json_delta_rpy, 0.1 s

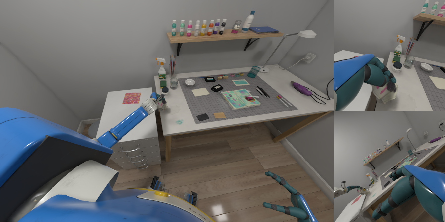R 302 -335 937, 23 96 -17, 97 -22 9, 96, tips 15 -12 123, 21 106 124, 4 106 125. L 658 248 917, 65 -44 -62, -56 -83 0, 0, tips 10 -57 118, 20 -38 121, 4 -69 124. Base. Head 20 50. Camera 124 25 1470, 60 22 -77, 34 -94 0

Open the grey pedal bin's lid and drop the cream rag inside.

{}
